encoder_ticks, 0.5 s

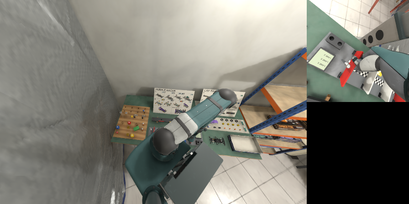R joints 99 71 115 -1 136, 18 -346 75, 36 -43 -83, -45 70 -55, 0, tips 41 67 109, 20 47 120, 4 48 120. Torso joints 910. Base. Camera -5 125 1053, 45 -38 -81, -65 -76 0
3175,2856,3357,2034,3595,0,41,67,109,20,47,120,4,48,120,910,0,0,2048

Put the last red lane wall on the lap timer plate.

3170,2889,3324,2035,3604,0,38,68,109,20,45,120,5,48,120,910,0,0,2048
